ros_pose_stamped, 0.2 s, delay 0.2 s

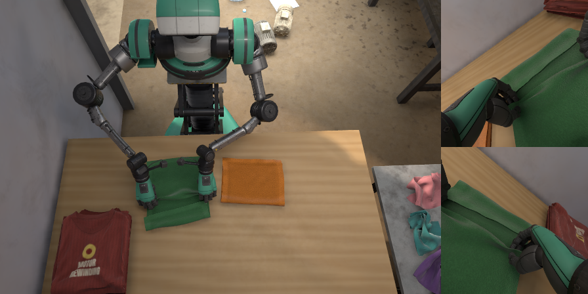R 605 -184 815, 1 8 -100, 99 11 1, 7, tips 16 41 121, 21 62 124, 4 65 124, -13 64 122, -28 65 109. L 581 23 816, 1 -9 -100, -100 -10 0, 9, tips 16 -40 121, 21 -63 124, 4 -66 124, -12 -64 122, -28 -66 109. Base. Camera 956 96 2176, -40 1 -92, 2 100 0
right_pose: {position: {x: 0.6046, y: -0.1837, z: 0.8155}, orientation: {x: -0.667, y: -0.743, z: -0.033, w: 0.026}}
right_gripper: {position: 0.0074}
right_thumb: {thumb_x: 0.0165, thumb_y: 0.0413, thumb_z: 0.1206}
right_index: {index_x: 0.0209, index_y: 0.0621, index_z: 0.1240}
right_middle: {middle_x: 0.0042, middle_y: 0.0654, middle_z: 0.1237}
right_ring: {ring_x: -0.0127, ring_y: 0.0638, ring_z: 0.1217}
right_little: {little_x: -0.0279, little_y: 0.0652, little_z: 0.1093}
left_pose: {position: {x: 0.5806, y: 0.0233, z: 0.8160}, orientation: {x: 0.740, y: -0.671, z: 0.035, w: 0.030}}
left_gripper: {position: 0.0093}
left_thumb: {thumb_x: 0.0160, thumb_y: -0.0400, thumb_z: 0.1214}
left_index: {index_x: 0.0211, index_y: -0.0630, index_z: 0.1242}
left_middle: {middle_x: 0.0038, middle_y: -0.0656, middle_z: 0.1236}
left_ring: {ring_x: -0.0123, ring_y: -0.0638, ring_z: 0.1218}
left_little: {little_x: -0.0279, little_y: -0.0656, little_z: 0.1093}
base: {forward: 0.0000, left: 0.0000, turn_left: 0.000}

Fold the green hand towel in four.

right_pose: {position: {x: 0.6035, y: -0.1848, z: 0.8100}, orientation: {x: -0.667, y: -0.743, z: -0.030, w: 0.028}}
right_gripper: {position: 0.0000}
right_thumb: {thumb_x: 0.0166, thumb_y: 0.0492, thumb_z: 0.1191}
right_index: {index_x: 0.0202, index_y: 0.0554, index_z: 0.1233}
right_middle: {middle_x: 0.0043, middle_y: 0.0602, middle_z: 0.1236}
right_ring: {ring_x: -0.0126, ring_y: 0.0587, ring_z: 0.1216}
right_little: {little_x: -0.0279, little_y: 0.0609, little_z: 0.1093}
left_pose: {position: {x: 0.5797, y: 0.0232, z: 0.8117}, orientation: {x: 0.740, y: -0.671, z: 0.032, w: 0.033}}
left_gripper: {position: 0.0000}
left_thumb: {thumb_x: 0.0169, thumb_y: -0.0485, thumb_z: 0.1188}
left_index: {index_x: 0.0205, index_y: -0.0549, index_z: 0.1227}
left_middle: {middle_x: 0.0037, middle_y: -0.0596, middle_z: 0.1239}
left_ring: {ring_x: -0.0122, ring_y: -0.0592, ring_z: 0.1218}
left_little: {little_x: -0.0280, little_y: -0.0609, little_z: 0.1093}
